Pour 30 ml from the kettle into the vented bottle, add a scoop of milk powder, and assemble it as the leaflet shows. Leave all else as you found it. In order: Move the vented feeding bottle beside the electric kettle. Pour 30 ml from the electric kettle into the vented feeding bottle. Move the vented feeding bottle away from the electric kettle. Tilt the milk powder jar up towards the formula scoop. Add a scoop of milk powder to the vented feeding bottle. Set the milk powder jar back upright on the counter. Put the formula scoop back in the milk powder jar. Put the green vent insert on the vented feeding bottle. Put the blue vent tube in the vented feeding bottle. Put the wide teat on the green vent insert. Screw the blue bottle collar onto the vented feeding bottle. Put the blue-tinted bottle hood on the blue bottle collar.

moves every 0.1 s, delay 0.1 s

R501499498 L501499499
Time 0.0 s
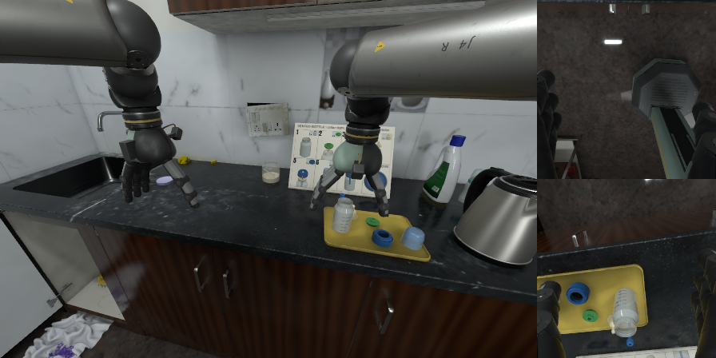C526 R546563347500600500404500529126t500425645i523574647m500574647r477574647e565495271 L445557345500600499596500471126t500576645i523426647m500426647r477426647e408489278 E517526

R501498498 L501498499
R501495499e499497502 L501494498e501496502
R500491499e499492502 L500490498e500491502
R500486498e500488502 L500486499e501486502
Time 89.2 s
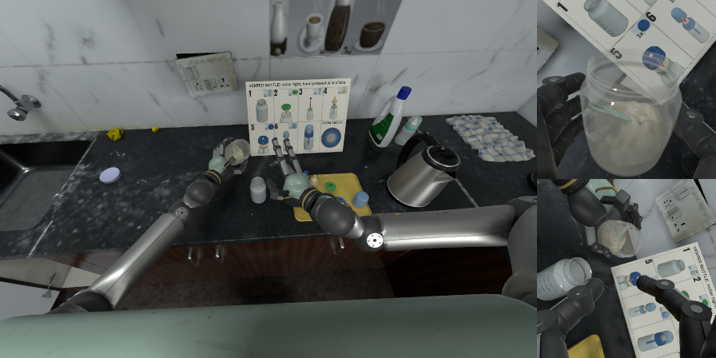C554 R504619344442531575516414548029t500470645i523601630m500517647r477599632e623587288 L469643385536517592562569462077t500551645i523455646m500456646r477456646e405628253 E498554

R498496505507491486500t500507500m500498500e502478510 L496493500507500516500
R498496506507491486500t500504499i500500499m500491497r500503498 L496493500507500516500
R498497506507491486500t500502500i500501499m500499500r500504497 L497493500507500516500
R498497507507491486500t500504500m500501500 L497492501507499516500
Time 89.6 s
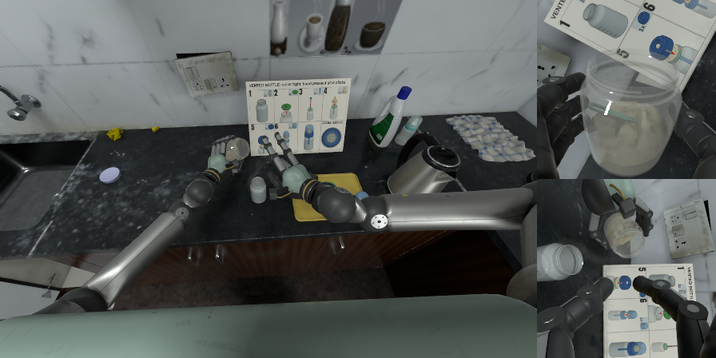C554 R503618347440536571491408538016t500478645i523600631m500512646r477600632e624578291 L467640386532516593543585470077t500551645i523455646m500456646r477456646e402626254 E498554

R499497507507491486500t500505499m500497499r500501499 L498492500507499516500
R498498507507490486500t500501500m500503500r500501499 L498492500507500516500
R497498508507490486500t500502500 L498492499507500516500
R496497510505489487500i500503497m500504501 L498492499506500515500
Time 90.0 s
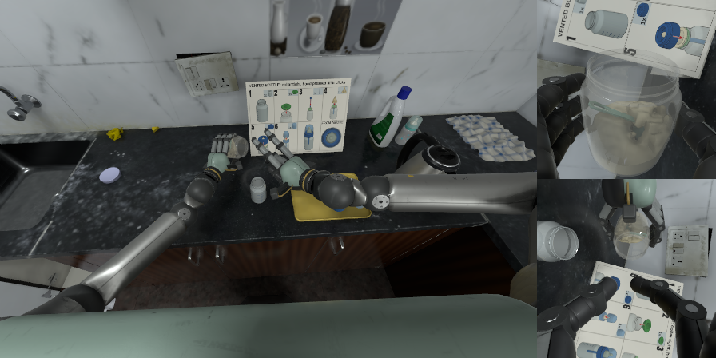C554 R503618350438541567466409525013t500482645i523600631m500513646r477601631e624572294 L466637387528514595520596480077t500551645i523455646m500456646r477456646e401625256 E498554

R495497515501489489500 L499493499505500512500
R493497520496489491500e487473519 L500495500504500509500
R491497527491489492500i500503497 L500498499
R490496531487490492500
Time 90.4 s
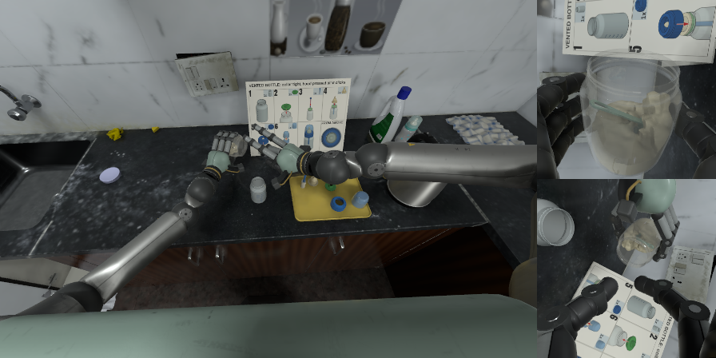C554 R500617358435551556449416518015t500483645i523600631m500515646r477601631e621563300 L466635387526512596504599486077t500551645i523455646m500456646r477456646e400624257 E498554

R490496532486490493500
R491496530486490494500
R492496526488491495500
R494497518492494496500
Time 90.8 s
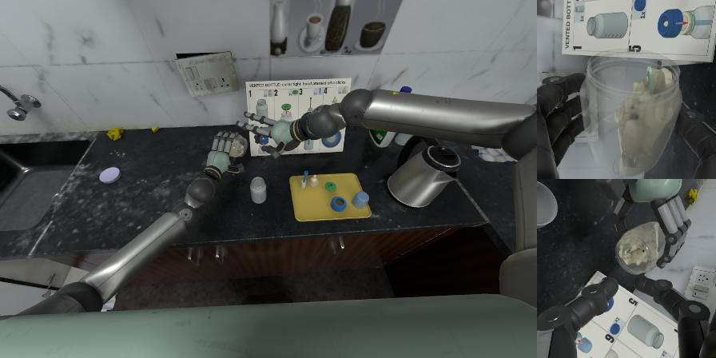C554 R496616373434568531437427526015t500483645i523600631m500515646r477601631e607552312 L466635386526512596504599486077t500551645i523455646m500456646r477456646e400624257 E498554

R497497508496497498500
hold
hold
hold
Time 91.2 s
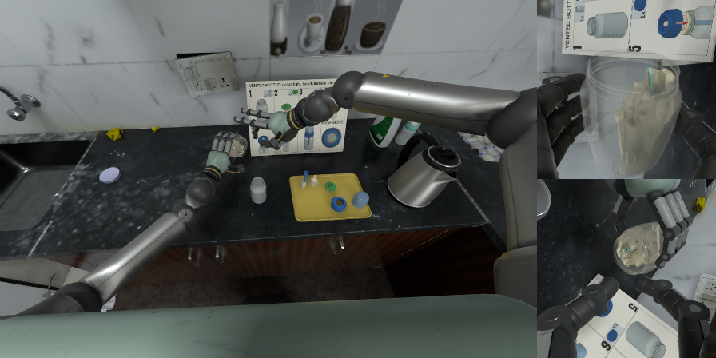C554 R495615375435571527435429527015t500483645i523600631m500515646r477601631e604551314 L466635386526512596504599486077t500551645i523455646m500456646r477456646e400624257 E498554

hold
hold
hold
hold
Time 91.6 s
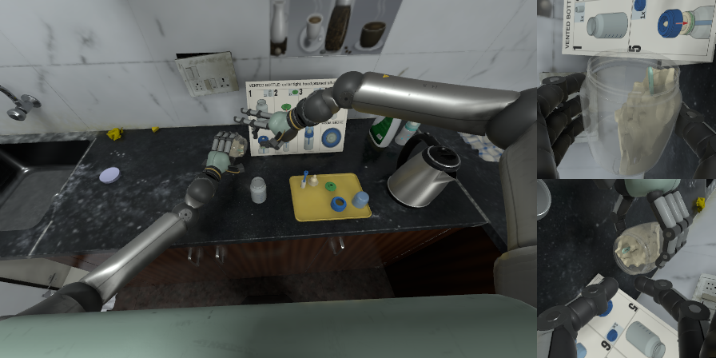C554 R495615375435571527435429527015t500483645i523600631m500515646r477601631e604551314 L466635386526512596504599486077t500551645i523455646m500456646r477456646e400624257 E498554

R500499499 L500500499499500496500
L500502499497500492500
L501505499495500488500
L501505499494500485500
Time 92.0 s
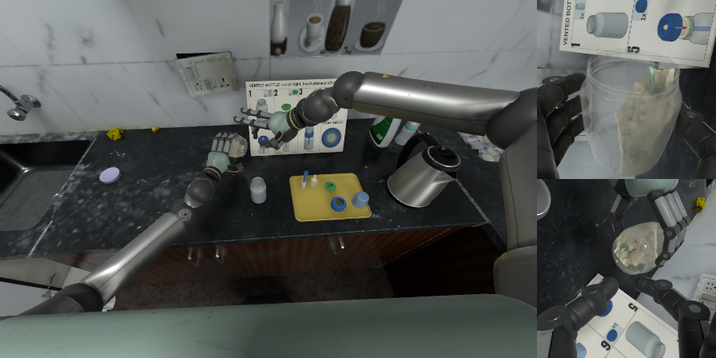C554 R495615375434571527435429527015t500483645i523600631m500515646r477601631e604551314 L466636386527513595512598483077t500551645i523455646m500456646r477456646e400625256 E498554

L502505498493500484500e502501500
L502505498493500484500
L502505498493500484500
L503506497493500484500
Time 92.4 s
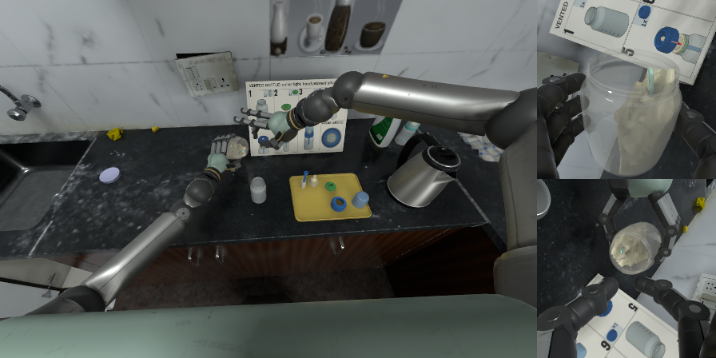C554 R495615375434571527435429527015t500483645i523600631m500515646r477601631e604551314 L467639386530516594536589473077t500551645i523455646m500456646r477456646e401626255 E498554

L503505497494500485500
L504505498494501485500
L503504498494501487500
L503502498496500490500
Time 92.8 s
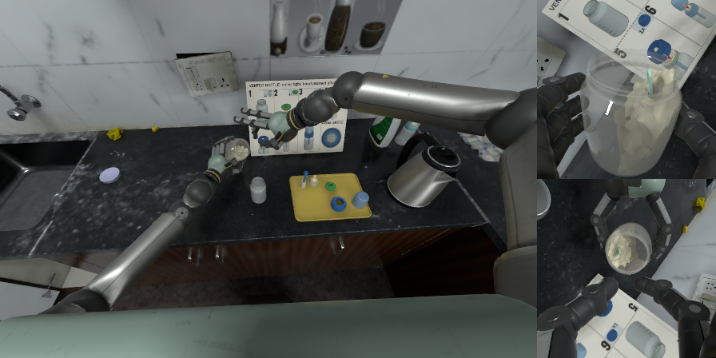C554 R495615375434571527435429527015t500483645i523600631m500515646r477601631e604551314 L468642385535518592557574464077t500551645i523455646m500456646r477456646e404627253 E498554

L501500498498500494500
hold
hold
hold
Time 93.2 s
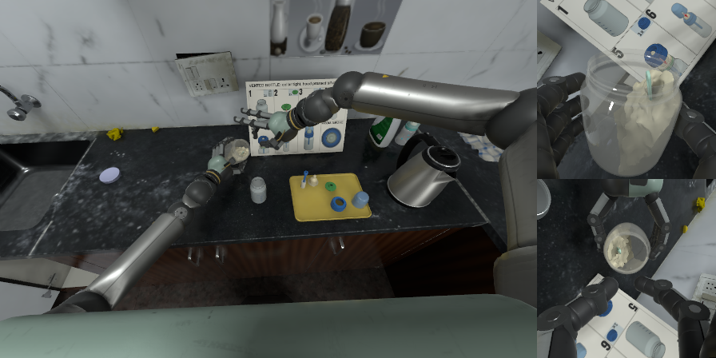C554 R495615375434571527435429527015t500483645i523600631m500515646r477601631e604551314 L469643385536517592561570463077t500551645i523455646m500456646r477456646e404628253 E498554

hold
hold
hold
hold
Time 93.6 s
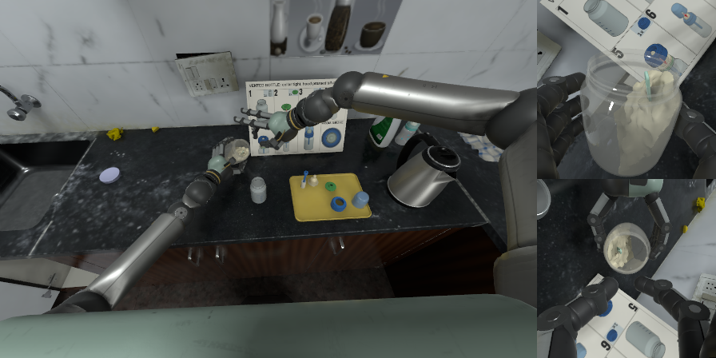C554 R495615375434571527435429527015t500483645i523600631m500515646r477601631e604551314 L469643385536517592561570463077t500551645i523455646m500456646r477456646e404628253 E498554

hold
hold
hold
hold
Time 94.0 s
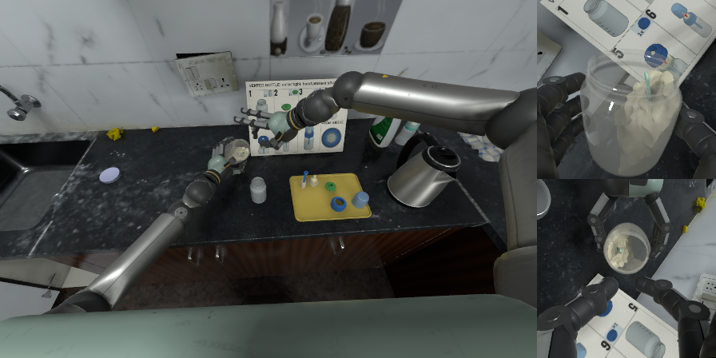C554 R495615375434571527435429527015t500483645i523600631m500515646r477601631e604551314 L469643385536517592561570463077t500551645i523455646m500456646r477456646e404628253 E498554

hold
hold
hold
hold
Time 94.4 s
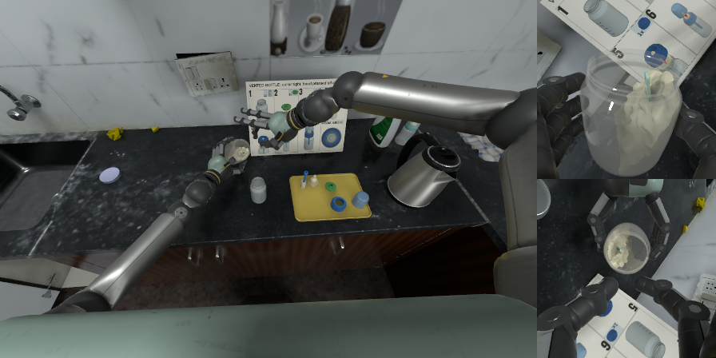C554 R495615375434571527435429527015t500483645i523600631m500515646r477601631e604551314 L469643385536517592561570463077t500551645i523455646m500456646r477456646e404628253 E498554

hold
hold
hold
hold
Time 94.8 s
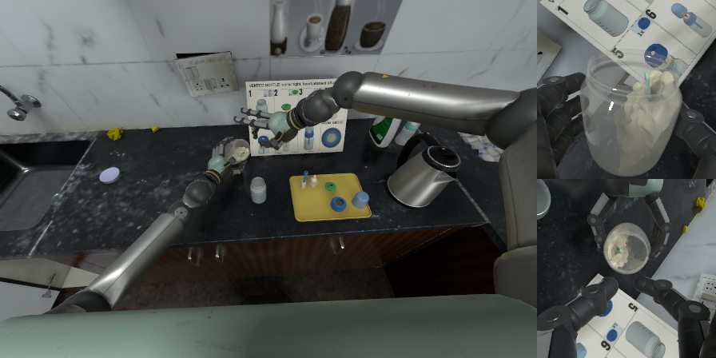C554 R495615375434571527435429527015t500483645i523600631m500515646r477601631e604551314 L469643385536517592561570463077t500551645i523455646m500456646r477456646e404628253 E498554

hold
hold
hold
hold
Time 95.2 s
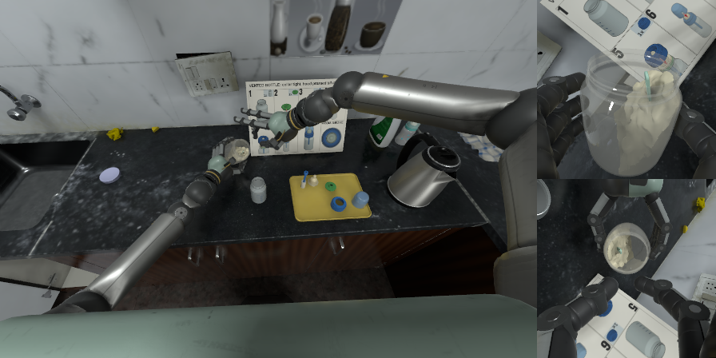C554 R495615375434571527435429527015t500483645i523600631m500515646r477601631e604551314 L469643385536517592561570463077t500551645i523455646m500456646r477456646e404628253 E498554

hold
hold
hold
hold
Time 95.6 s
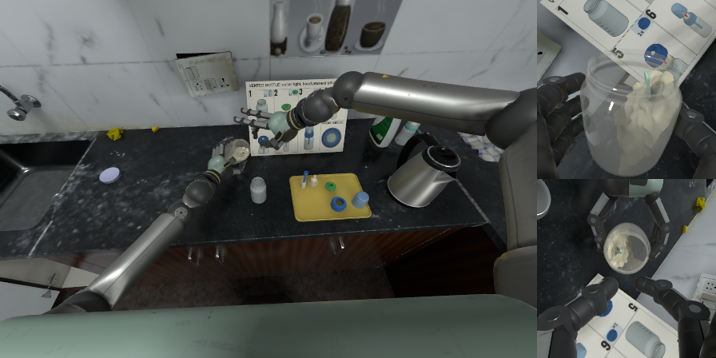C554 R495615375434571527435429527015t500483645i523600631m500515646r477601631e604551314 L469643385536517592561570463077t500551645i523455646m500456646r477456646e404628253 E498554

hold
hold
hold
hold
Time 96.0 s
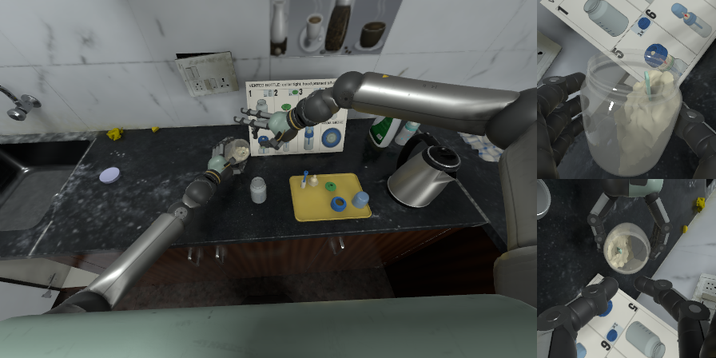C554 R495615375434571527435429527015t500483645i523600631m500515646r477601631e604551314 L469643385536517592561570463077t500551645i523455646m500456646r477456646e404628253 E498554

hold
hold
hold
hold
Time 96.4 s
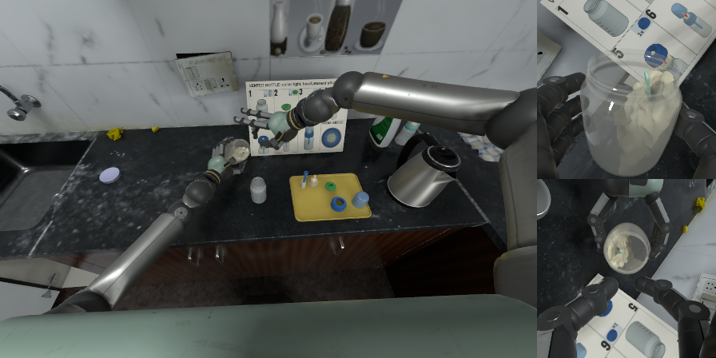C554 R495615375434571527435429527015t500483645i523600631m500515646r477601631e604551314 L469643385536517592561570463077t500551645i523455646m500456646r477456646e404628253 E498554

hold
hold
hold
hold
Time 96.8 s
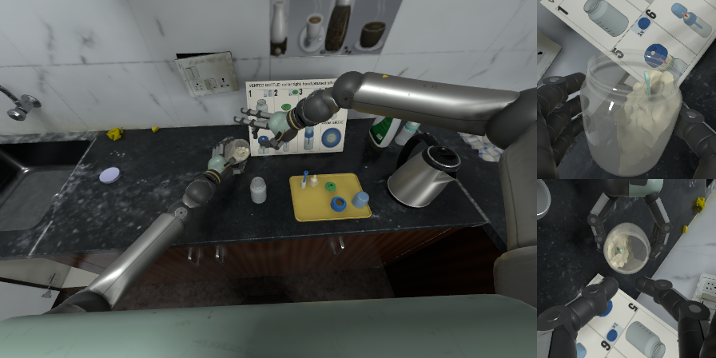C554 R495615375434571527435429527015t500483645i523600631m500515646r477601631e604551314 L469643385536517592561570463077t500551645i523455646m500456646r477456646e404628253 E498554

hold
hold
hold
hold
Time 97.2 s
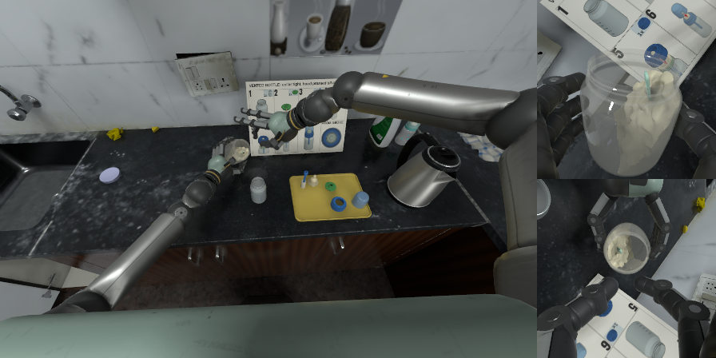C554 R495615375434571527435429527015t500483645i523600631m500515646r477601631e604551314 L469643385536517592561570463077t500551645i523455646m500456646r477456646e404628253 E498554

R496503500499500498500i500502498
R490509502498500496500t500502499m500497499
R483515506498500493500t500507498i500500499m500489496r500499500e469496515
R478521507497501491500t500503500i500503497m500498500r500502498e460495518
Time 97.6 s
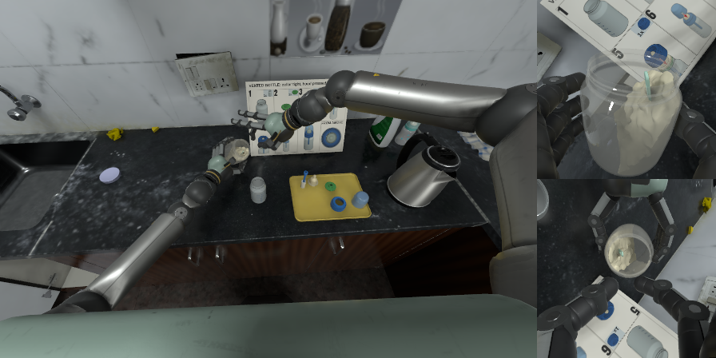C554 R492618376437574525432432529013t500483644i523600632m500514646r477601631e600551316 L468643385536517592560570463077t500551645i523455646m500456646r477456646e404628253 E498554

R476523508497501492500t500502499i500503497m500497499r500502498 L500499499
R478523507498500494500t500506498i500501499m500492497r500501499
R484519505499500497500t500499501i500504496m500501501r500504497
R491512503t500504499i500503498m500494498r500502498
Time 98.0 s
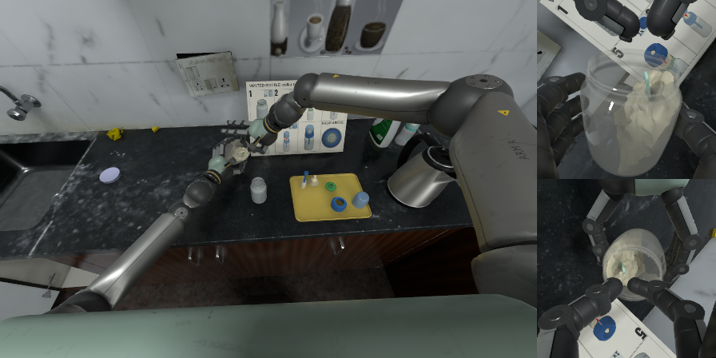C554 R482629380446581522425441531000t500488643i523597634m500506644r477598633e584551322 L469643385536517592561570463077t500551645i523455646m500456646r477456646e405628253 E498554

R497505501t500497502i500503498m500507503r500504496
R500501499i500504496r500504496
Ri500503497r500503498
Ri500504496
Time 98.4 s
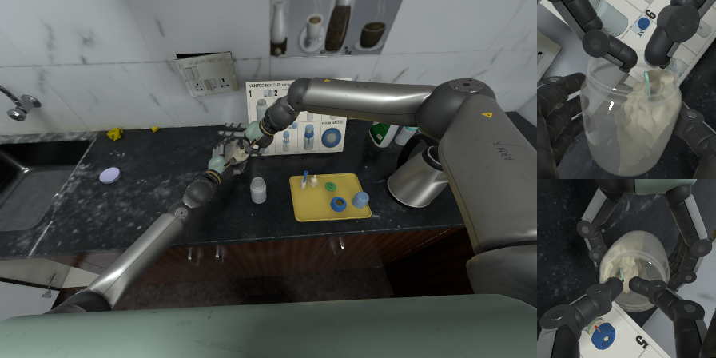C554 R480632381446581523425441532007t500487645i523599633m500512646r477599633e580553324 L469643385536517592561570463077t500551645i523455646m500456646r477456646e404628253 E498554

Ri500504496r500504496
hold
hold
hold
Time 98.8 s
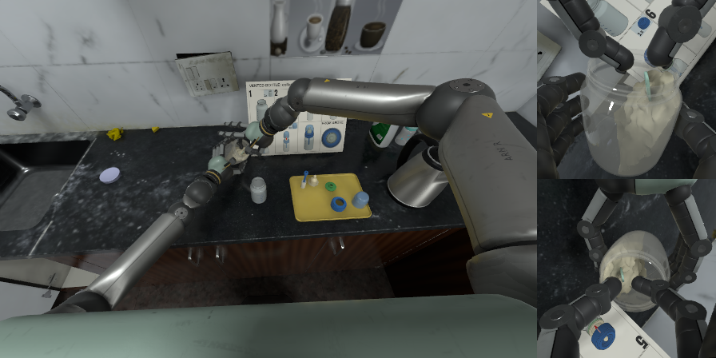C554 R480632381446581523425441532009t500486645i523599633m500513646r477602630e580553323 L469643385536517592561570463077t500551645i523455646m500456646r477456646e404628253 E498554

hold
Ri500504496
hold
hold
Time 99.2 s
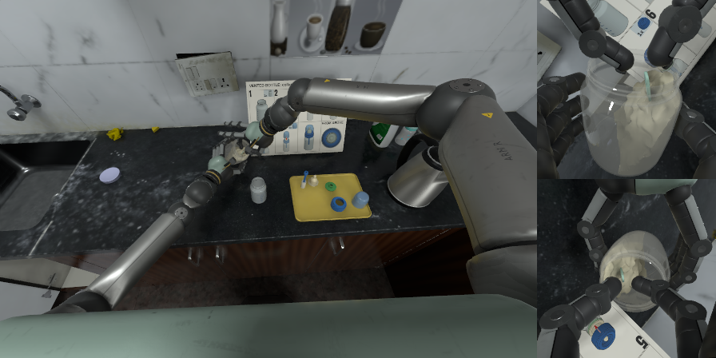C554 R480632381446581523425441532009t500486645i523598633m500513646r477603629e580553323 L469643385536517592561570463077t500551645i523455646m500456646r477456646e404628253 E498554

hold
R500501499i500504496
R499503499
R498504499
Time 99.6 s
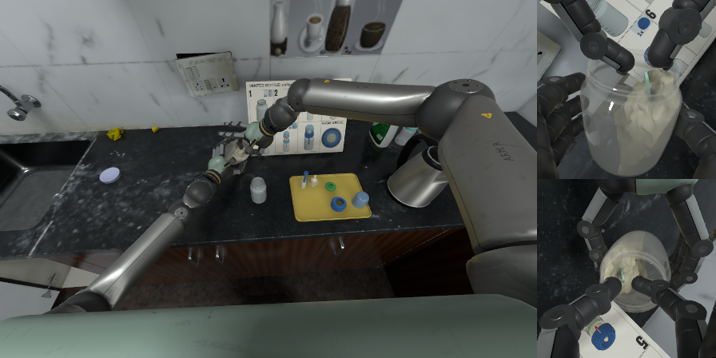C554 R480632381446581523425441532009t500486645i523598633m500513646r477603629e580553324 L469643385536517592561570463077t500551645i523455646m500456646r477456646e404628253 E498554

R497505499
R497504499i500504496
R497504500
R496503500
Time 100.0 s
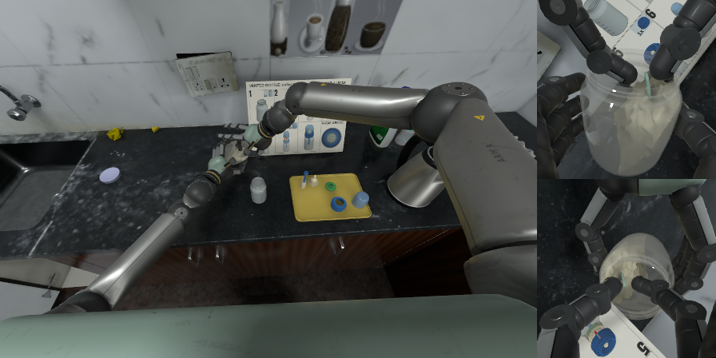C554 R479634381446581523425441532008t500486645i523598633m500512646r477603629e578555324 L469643385536517592561570463077t500551645i523456646m500456646r477456646e404628253 E498554

R496503500
R498502500i500504496
Rt500498501 L502497499500500500500
Rt500497501m500505502
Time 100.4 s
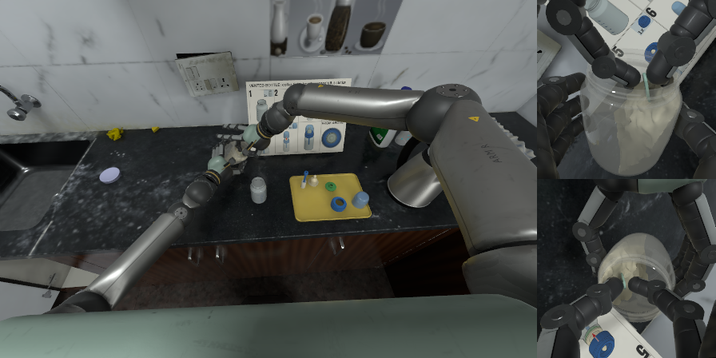C554 R478635382446581523425441532004t500488644i523598634m500509645r477603629e577556324 L468643385536518592561570463077t500551645i523456646m500456646r477456646e404628253 E498554

Rt500500501i500505495m500502502
Rt500504500m500498501
Rm500497501
Rt500504500m500495500
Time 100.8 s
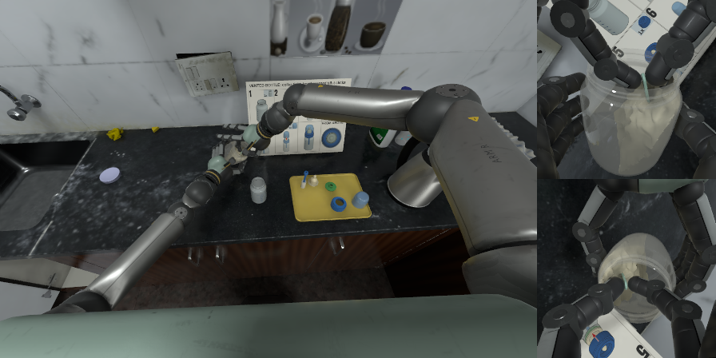C554 R478635382446581523425441532001t500490644i523598633m500508646r477603629e577556324 L468643385536518592561570463077t500551645i523456646m500456646r477456646e404628253 E498554

Rt500502499m500495498r500500501
Rt500509495i500502498m500484491r500497503
Rt500517491i500499501m500474484r500494505
Rt500519490i500496503m500472482r500494505
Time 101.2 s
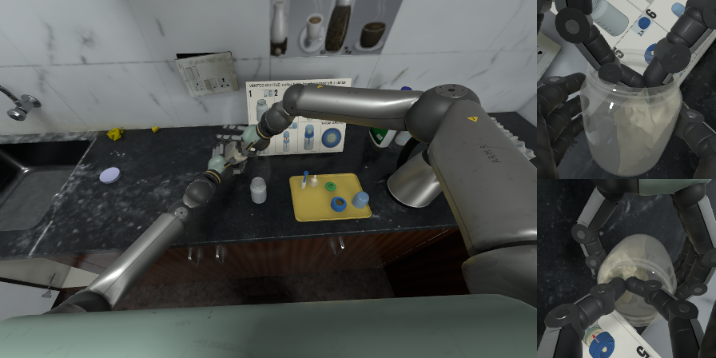C554 R478636382446581523425441532000t500491644i523597634m500506646r477601630e576556324 L469643385536517592561570463077t500551645i523456646m500456646r477456646e404628253 E498554

Ri500495504r500494505
Ri500495504r500494505
Ri500495504r500493505
Rr500493505
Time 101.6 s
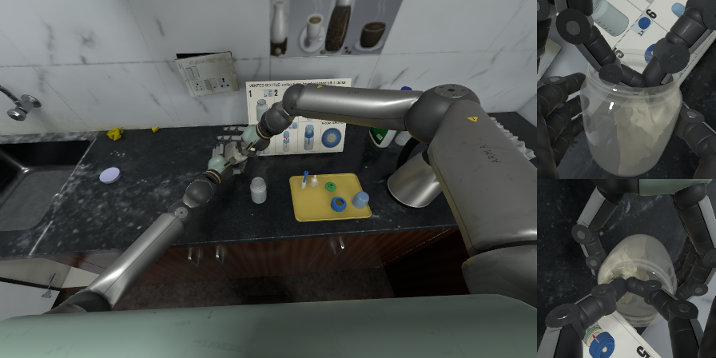C554 R478636382446581523425441532000t500492644i523591638m500506646r477593637e576556324 L469643385536518592561570463077t500551645i523456646m500456646r477456646e405628253 E498554

Rr500493504
Rr500493504
hold
Rr500494503
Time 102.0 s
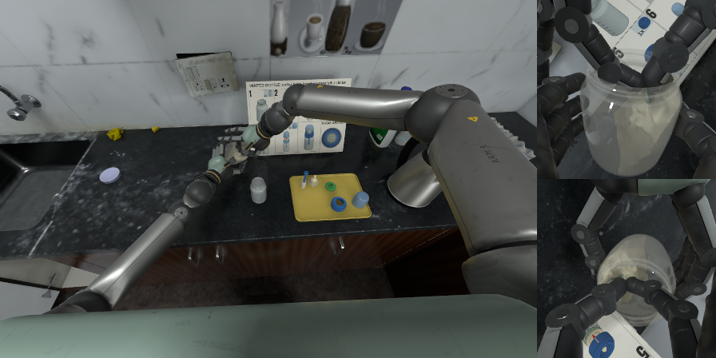C554 R478635382446581523425441532000t500492644i523589640m500506646r477585642e576556324 L469643385536517592561570463077t500551645i523456646m500456646r477456646e405628253 E498554

hold
hold
Rr500496502
hold
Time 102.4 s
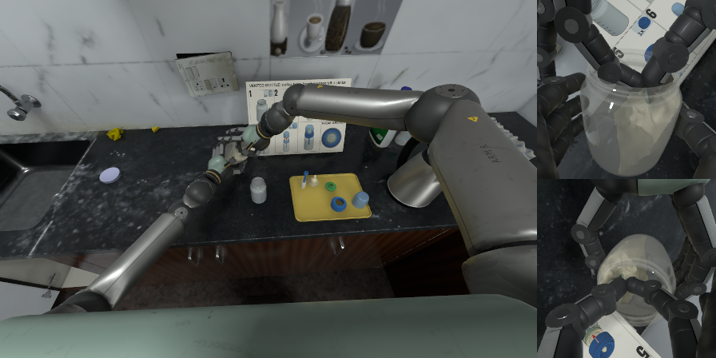C554 R478635382446581523426441532000t500492644i523589640m500506646r477581644e576556324 L469643385536517592561570463077t500551645i523456646m500456646r477456646e405628253 E498554

hold
R502498498500500501500
R504496497501500502500
R506494497502500503500
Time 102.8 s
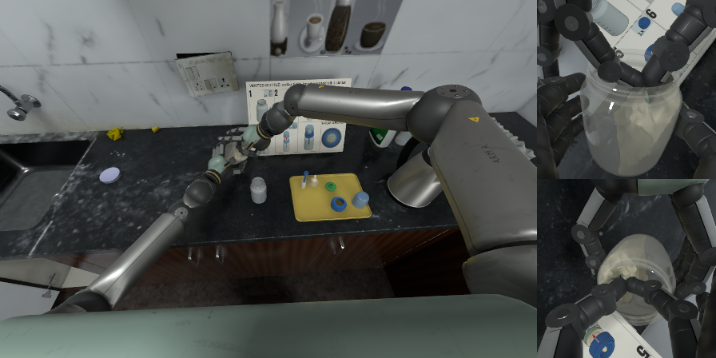C554 R478635382445580523426441532000t500492644i523589640m500506646r477578645e577556324 L469643385536517592561570463077t500551645i523456646m500456646r477456646e405628253 E498554

R507493497502500505500
R507493498503500508500
R507493499505500511500
R507492499505500511500
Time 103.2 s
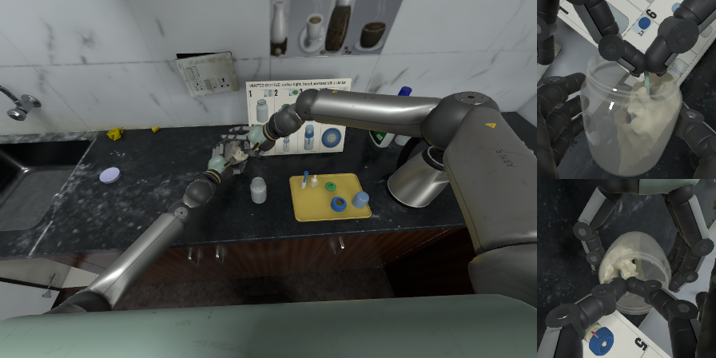C554 R481633381438574526432433529000t500492644i523588641m500506646r477578645e585558322 L469643385536517592561570463077t500551645i523456646m500456646r477456646e405628253 E498554

R507491498504500510500
R506489497503500508500e516506493
R506489497503499506500e514499494
R507490498504496502500e508498497
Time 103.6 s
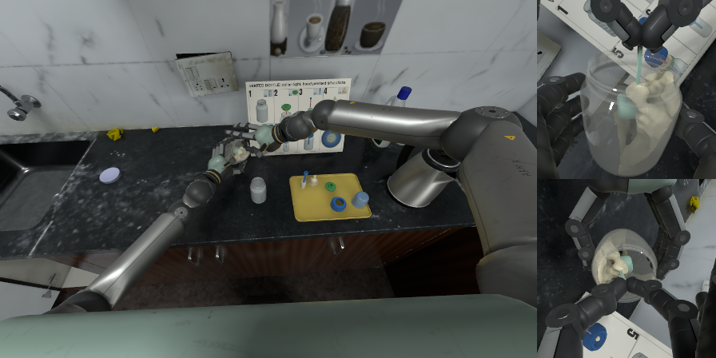C554 R483628381429563530442423525000t500492644i523587641m500506646r477578645e594562318 L469643385536518592561570463077t500551645i523456646m500456646r477456646e404628253 E498554

R508492499506490499500e505495498
R506495503513480496500e495489504
R505497507520470494500
R503498508524466494500
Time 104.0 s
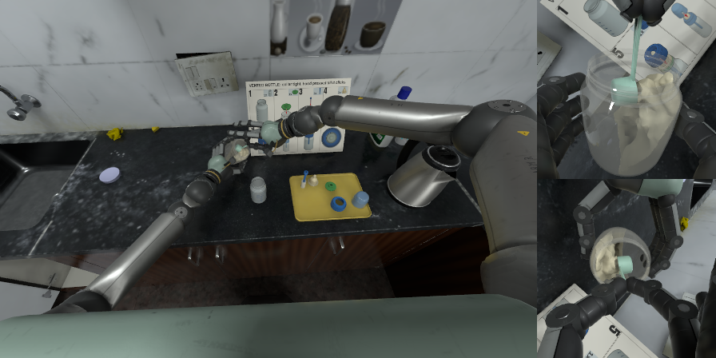C554 R486626381425562523436423499000t500492644i523587641m500506646r477578645e596559317 L469642385536518592561570463077t500551645i523456646m500456646r477456646e404628253 E498554

R502500508525467496500
R501499507526468497500
R501498506528468498500
R500498504529470499500
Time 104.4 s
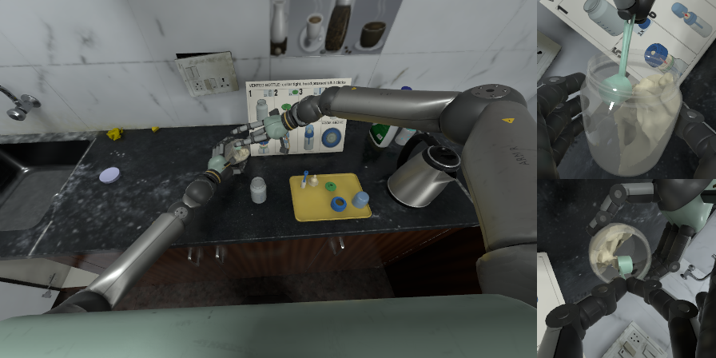C554 R487625385421561507448439441000t500492644i523587641m500506646r477578645e590554320 L469643385536518592561570463077t500551645i523456646m500456646r477456646e404628253 E498554

R499498504530472500500
R498498502531474500500e485490504
R499497500533474500500
R499496498534476499500
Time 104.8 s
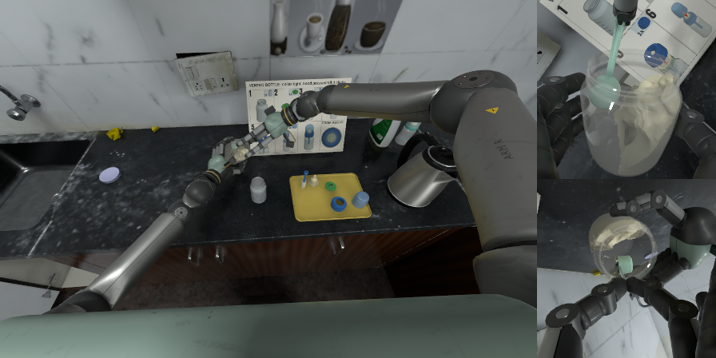C554 R486625386420560501482477404000t500492644i523587641m500506646r477578645e583549322 L469642385536518592561570463077t500551645i523456646m500456646r477456646e404628253 E498554

R499496497536478498500e499491500
R498496495536479497500e505494498
R499496493536480496500e507495498
R498495492537480495500e509495497
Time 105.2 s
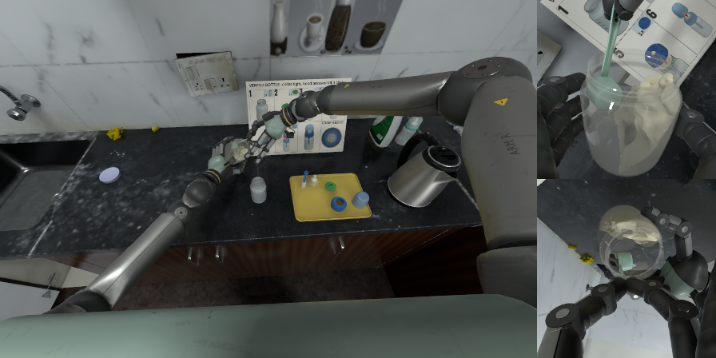C554 R485624385422562508520537409000t500492644i523587641m500506646r477578645e584544322 L469643385536518592561570463077t500551645i523456646m500456646r477456646e404628253 E498554

R498496492537481493500e508494497
R497497491537483491500e507493497
R497497490536484490500e508497497
R498498490531486490500
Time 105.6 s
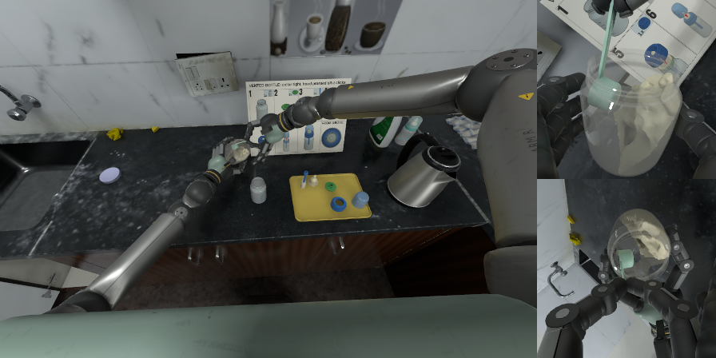C554 R484623383425563521544570444000t500492644i523587641m500506646r477578645e588541321 L469643385536518592561570463077t500551645i523456646m500456646r477456646e404628253 E498554

R499499492526488491500e501495499
R499498496515493495500e500500500
hold
hold
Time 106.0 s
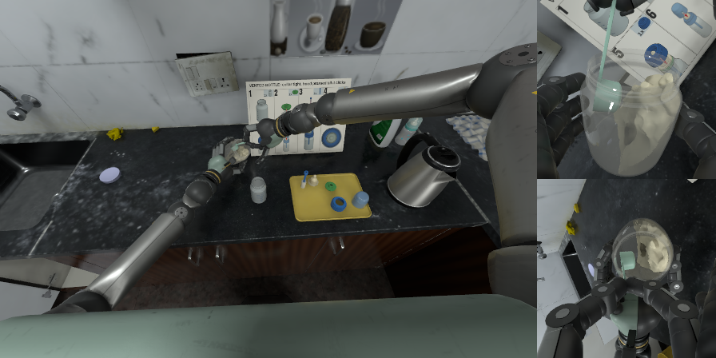C554 R484622381429563530558578475000t500492644i523587641m500506646r477578645e590539320 L469642385536518592561570463077t500551645i523456646m500456646r477456646e404628253 E498554

hold
R500499498
hold
hold
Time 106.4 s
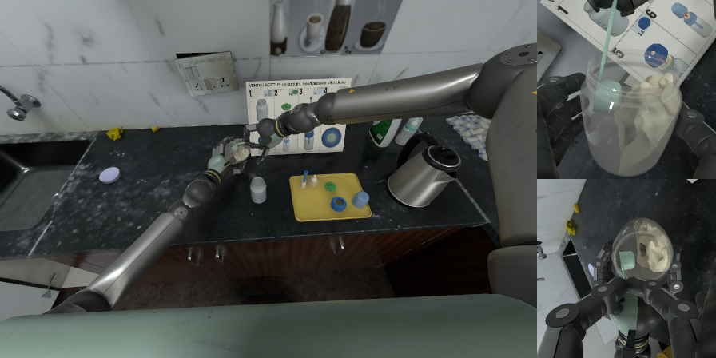C554 R483622381429563530558578475000t500492644i523587641m500506646r477578645e590539320 L469642385536518592561570463077t500551645i523456646m500456646r477456646e404628253 E498554

hold
hold
hold
hold
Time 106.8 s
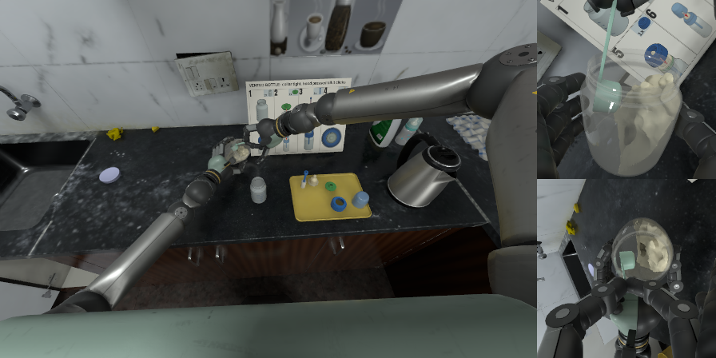C554 R483622381428563530558578475000t500492644i523587641m500506646r477578645e590539320 L469642385536518592561570463077t500551645i523456646m500456646r477456646e404628253 E498554

hold
hold
hold
hold
